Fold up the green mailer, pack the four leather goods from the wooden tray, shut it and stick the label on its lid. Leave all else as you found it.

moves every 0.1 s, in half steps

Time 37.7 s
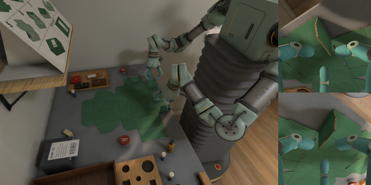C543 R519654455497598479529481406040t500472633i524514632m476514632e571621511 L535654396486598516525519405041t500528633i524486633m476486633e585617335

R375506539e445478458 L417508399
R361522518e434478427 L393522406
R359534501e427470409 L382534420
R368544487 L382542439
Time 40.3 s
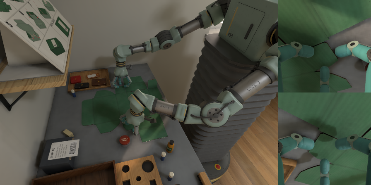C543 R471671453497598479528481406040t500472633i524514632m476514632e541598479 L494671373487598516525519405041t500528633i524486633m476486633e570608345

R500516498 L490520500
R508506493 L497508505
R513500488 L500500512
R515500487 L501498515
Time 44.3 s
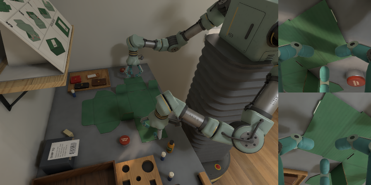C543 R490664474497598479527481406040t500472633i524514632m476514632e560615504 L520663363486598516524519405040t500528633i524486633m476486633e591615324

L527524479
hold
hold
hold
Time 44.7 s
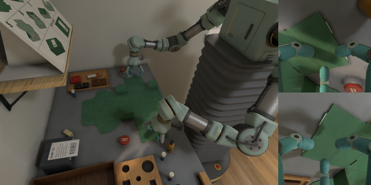C543 R491667479497598479527480406040t500472633i524514632m476514632e562616506 L523667361487598517524519405040t500528633i524486633m476486633e595617323

hold
hold
R509516504 L506516491
R513534507500502500500 L510534484500502500500
R513540507 L510540484
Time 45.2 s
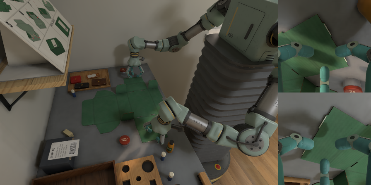C543 R492668479497598479527481406040t500472633i524514632m476514632e563617506 L523668360487598516524519405040t500528633i524486633m476486633e596617323

R508528502 L506530493
R505512495 L501514504
R507504487 L500504512
R505500485 L499498514
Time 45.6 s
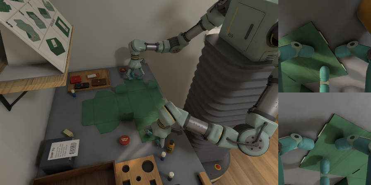C543 R493673479497598479527481406040t500472632i524514632m476514632e564618505 L524673359487598517523519405040t500528633i524486633m476486633e597618324

R505500487 L499498514
R504500491
R504498493 L499496506
R504490493 L501488506
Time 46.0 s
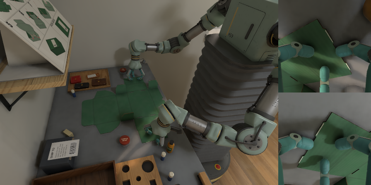C543 R493673478497598480527481405041t500470632i524514632m476514632e564619505 L523673360487598516523519405041t500529633i524486633m476486633e597619325

R504480493t500502501 L501478506t500498500
R504466491 L500466508t500497499
R504456489t500504499 L500458512
R508450481t500506498e491496492 L498452518t500495498
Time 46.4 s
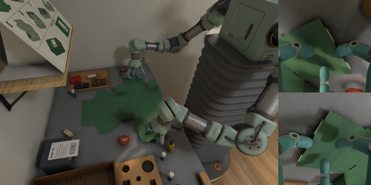C543 R493669477497598480526481405042t500468635i524514632m476514632e564618506 L523669361487598516523519405042t500531634i524486633m476486633e596617324

R510450473 L496450528
R510452461t500507497 L492452537t500493497
R512456453t500508497 L491456545e467494522
R513462446t500509496 L489462553t500492497
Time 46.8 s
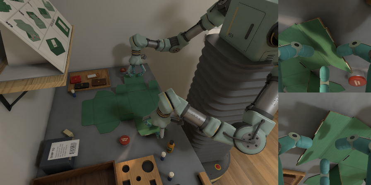C543 R495661473496598480526482405042t500469634i524514632m476514632e563617505 L522661365487598515523518404042t500531633i524486633m476486633e591615324

R517472440t500509497 L488470557t500492498
R516482442 L488480557
R514490452 L492488547
R506492483t500500502 L498492518t500500502
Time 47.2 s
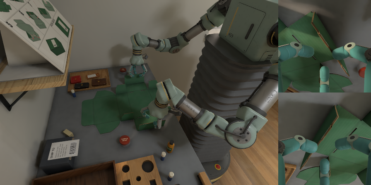C543 R497657465496598480527481405035t500478629i524514632m476514632e562617502 L520657374487598516523519404037t500523629i524486633m476486633e586614328

R499494516t500498504 L508496483t500501503
R491504543t500496504 L515506456t500502503
R489514553t500495504 L517516446t500503502
R489520553t500496501e504500509 L517520446t500504501
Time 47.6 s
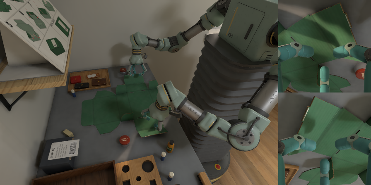C543 R495658469497598479526481406038t500475633i524514632m476514632e562617505 L521658369487598517523519405038t500525633i524486633m476486633e589614325

R492522547 L514520452t500503500
R494526538 L514526462
R496528528 L510528473
R498522518 L507524485e513512507
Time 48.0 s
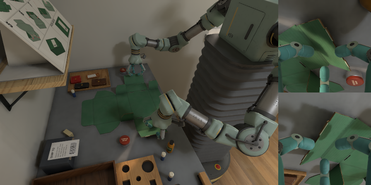C543 R494662476497598479527480406039t500473633i524514632m476514632e563617506 L523662362487598517523519405040t500528633i524486633m476486633e594615322

R500510508 Le506510509
hold
hold
hold
hold
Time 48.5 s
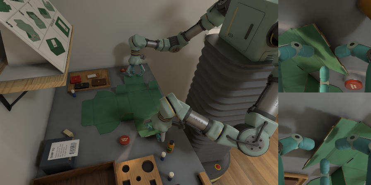C543 R494664477497598479527481406039t500472633i524514632m476514632e564617506 L523664361487598517523519405040t500528633i524486633m476486633e595616323

hold
R500496500
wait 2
R500498498
hold
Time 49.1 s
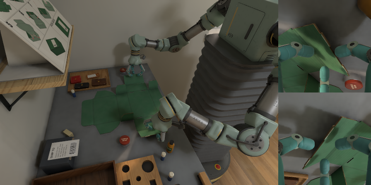C543 R493664477497598479527481406039t500472633i524514632m476514632e563617506 L523664361487598517523519405040t500528633i524486633m476486633e595616323

hold
R504512499500502500500 L500514492
R507528495 L499530487500502500500
R509540486 L496540497
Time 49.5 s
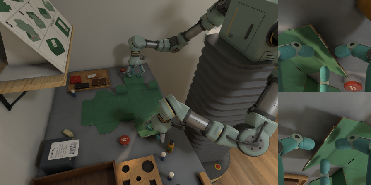C543 R493666477497598479526481405039t500472633i524514632m476514632e564618505 L523666360487598517523519405040t500528633i524486633m476486633e595616323

R508538471 L492536517
R512524453 L487522542
R514510442 L484508558
R515500438 L483500564
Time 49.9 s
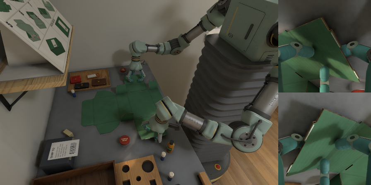C543 R495672470497598479526480405039t500472633i524514632m476514632e565620501 L521672365487598517522519404040t500528633i524486632m476486633e593619328

R514500444 L484500556
R511498455e501508467 L489500545
R509496465 L493496533
R507490475 L497488524
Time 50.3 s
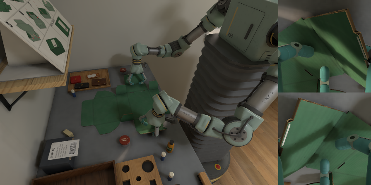C543 R496672463496598480526481405041t500470634i524514632m476514632e565622497 L518672372487598516522519404042t500530633i524486632m476486633e590619334

R506486481t500503498 L499484516t500497499
R505478485t500504498 L499476514
R504470489t500504498 L500470512t500495498
R507462485 L498464518e484494509
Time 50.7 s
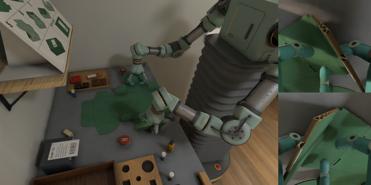C543 R497670460497598479526481405041t500470633i524514632m476514632e565622496 L518669375487598516522519404042t500531633i524486632m476486633e588619334

R508458479t500505498 L497458524t500495498
R510456469 L495456532t500495498
R510458463t500506499 L494456538t500494498
R514466454 L493466545t500494499
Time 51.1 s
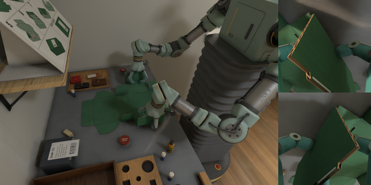C543 R498662456496598480525481405041t500470632i524514632m476514632e564621495 L517662379487598516522518404041t500529632i524486632m476486633e585617335

R515478448 L489478553
R515482446 L489484555t500495500
R516488442t500505500e496504462 L488488557
R516494442 L491492555t500497504
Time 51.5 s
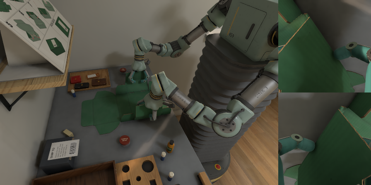C543 R499657450495598480526482405039t500473629i524514632m476514632e562620492 L515657385487598515522518404038t500525628i524486632m476486633e579615339

R515500448t500502504 L492498549t500503505i499500500m501500500
R512504464t500495506i499499500m501499500 L495504536t500505505i496502498m504502498
R508508483t500494505i496497498m504497498 L501506516t500504504i494504497m507504497
R501512516t500495505i494497497m506497497 L508512483t500504504m505503497
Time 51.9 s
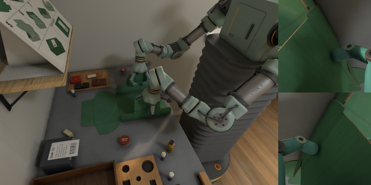C543 R501655443496598480526481405034t500479626i524514632m476514632e561620488 L513655393487598516522519404034t500522627i522487631m478487632e576614344

R493516542i496498498m504498498 L515514456t500503505i497502500m503502500e528512473
R490522559t500495506i499500500m501500500 L518522442i500500501m500500501
R490526557i502501501m498501501 L518526442
R491530551t500493506i505503502m495503502 L516532450t500507506i505497502m494497502
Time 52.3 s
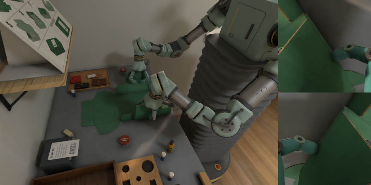C543 R499658451496598480526481405030t500477627i520512631m480512631e562620492 L515657384487598516522519404028t500522628i519489631m481489631e581616338

R493530545t500493507 L515532456t500507507i505497502
R494526538t500495505 L514526464t500506505
R495510534t500499501 L511510468t500501501
R497480522t500501499e495494505 L508480479t500499499
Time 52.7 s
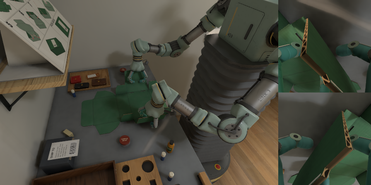C543 R497663457497598479526480405041t500470634i524514632m476514632e563621496 L517663378487598517522519404040t500530634i524487633m476486632e585617334

R500448510t500502499 L506450491
R502418500 L502420498
R503402496 L502402502
R503394495 L499392506e456446476
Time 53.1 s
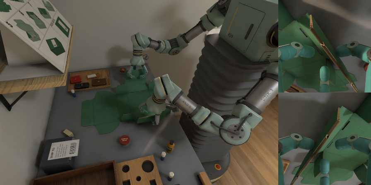C543 R497654458496598479526480405040t500472633i524514632m476514632e560617499 L518654377487598517522519404040t500528633i524486633m476486633e582612330

R504392493e447430548 L500392508e454440478
R504402489 L500404512e456444487
R507420487 L499422514
R506450489 L500450512
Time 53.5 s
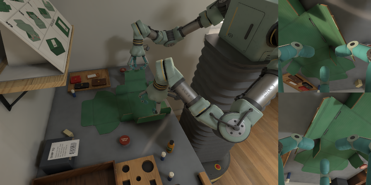C543 R497637457496598479526481405040t500472633i524514632m476514632e552606507 L517637378487598517522519404040t500528633i524486633m476486633e575602326

hold
hold
hold
hold
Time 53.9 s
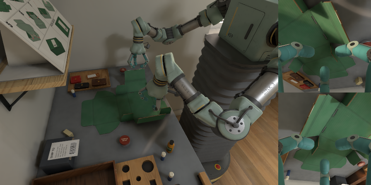C543 R498632456497598479526481405040t500472633i524514632m476514632e551604507 L517632379487598517522519404040t500528633i524486633m476486633e573600326

R537500498504490503500e508496522 L492492531490530498500t500505502i507496505m493496505
R572504497507480506500e518498541 L483490562480558496500t500510509i511493512m489494512
R599510496511472508500 L475494589475580495500t500522513i520488513m481489513
R605512497510468510500 L474506597477586495500t500525510i523486508m477487508
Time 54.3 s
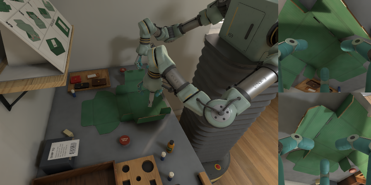C543 R509634455495598483537486408040t500472633i524514632m476514632e554604513 L514632389494599509490509401075t500545644i539477645m460477645e566597334

R607512496511468508500 L475526599481590494500t500524505i520489503m481489503
R604512493511468508500e525512526 L475544599485590493500
R589524494509474506500e530524512 L478558596487586493500e477518632
R569540494507480506500e539540500 L482566588491578494500
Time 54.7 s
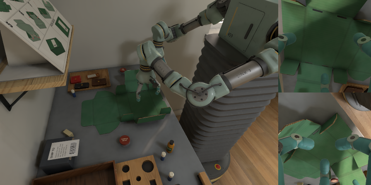C543 R526637455492599488553493416040t500472633i524514632m476514632e559606519 L509640406502600501441502419110t500563647i555469647m445469647e558597356

R542552496e543550489 L488572559495554497500m499499500
R521554496502494500500e543550480 L496574528
R507538497 L501554504
R503518496 L503526496500502502500
